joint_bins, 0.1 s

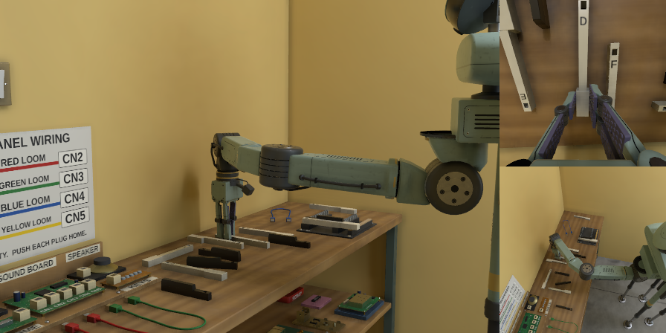R joints -3 94 90 62 87 92 141, 801 -307 29, 0 0 -100, 34 94 0, 22. Torso joints 618. Base. Camera 316 1278 440, 25 -96 -14, -97 -26 0

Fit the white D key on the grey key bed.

128 129 128 128 128 128 128 0 128 128 128 128
